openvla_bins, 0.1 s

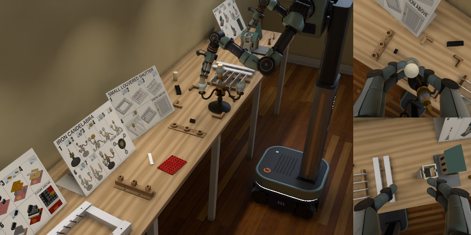R 520 -629 3115, -28 65 71, 56 -49 67, 62, tips 0 -40 146, 12 39 147, -12 39 147. L 150 -250 2540, -30 81 51, -4 -54 84, 22, tips 0 20 146, 12 -19 146, -12 -19 147. Base. Camera 1424, 0 -84 -54

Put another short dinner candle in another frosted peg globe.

128 128 128 128 128 128 127 128 128 128 128 128 128 128 128 128 128 133 131 128 128 128 15 128 128 128 128 128 128 128 128 128 128 128 128
